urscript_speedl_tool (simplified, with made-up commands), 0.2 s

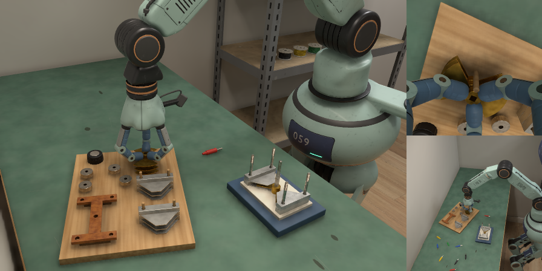R -108 462 669, 0 100 0, 7 0 -100, 12, tips 0 -15 132, 11 6 132, -12 7 132. Base. Camera 497, 2 52 86, 100 -3 0

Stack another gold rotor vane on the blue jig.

speedl(in_tool([0.000, 0.000, -0.024, 0.00, 0.00, 0.00]), a=5)
rq_move(255)
set_thumb([0.000, 0.012, -0.007])
set_index([-0.014, -0.008, -0.008])
set_middle([0.021, -0.006, -0.012])
set_base([0.000, 0.000, 0.00])
